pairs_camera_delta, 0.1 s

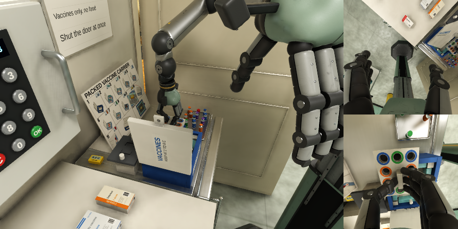R -4 21 856, 7 83 55, 95 10 -28, 6, tips 0 -14 144, 23 8 146, 0 10 146, -23 9 146. L 126 -9 260, 0 82 57, -31 -54 78, 126, tips 0 76 145, 23 -74 147, 0 -74 147, -23 -74 147. Base. Camera 665, 1 -82 -57

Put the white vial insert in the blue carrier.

R: position x=+9 y=+33 z=-42 rotation rx=-0.3 ry=+0.0 rz=-0.1 grip=-6 thumb thumb_x=+0 thumb_y=+28 thumb_z=-16 index index_x=+0 index_y=-15 index_z=-7 middle middle_x=+0 middle_y=-17 middle_z=-8 ring ring_x=+0 ring_y=-15 ring_z=-7 | L: position x=+0 y=+0 z=+0 rotation rx=+0.0 ry=-0.1 rz=+0.1 | base forward=+0 left=+0 turn_left=+0.0
